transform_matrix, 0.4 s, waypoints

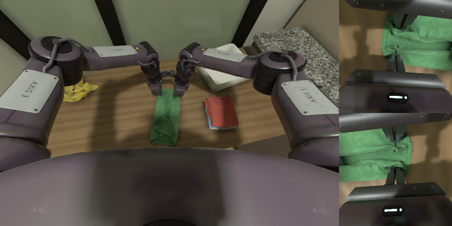R 551 -35 17, 1 17 -98, 100 -6 0, 4. L 562 51 16, 0 -17 -99, -100 5 0, 4. Base. Head 0 64. Camera 117 0 672, 43 0 -90, 0 -100 0
right matrix: 0.055 0.998 0.013 0.551 0.983 -0.056 0.173 -0.035 0.173 0.003 -0.985 0.017; gripper: 0.004
left matrix: -0.048 -0.999 -0.004 0.562 -0.984 0.049 -0.170 0.051 0.170 -0.004 -0.985 0.016; gripper: 0.004
base: 0.000 0.000 0.000
head: 0.002 1.118

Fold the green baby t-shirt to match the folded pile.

right matrix: 0.055 0.998 0.011 0.549 0.984 -0.056 0.168 -0.036 0.168 0.002 -0.986 0.014; gripper: 0.000
left matrix: -0.048 -0.999 -0.006 0.560 -0.984 0.048 -0.172 0.051 0.172 -0.003 -0.985 0.013; gripper: 0.000
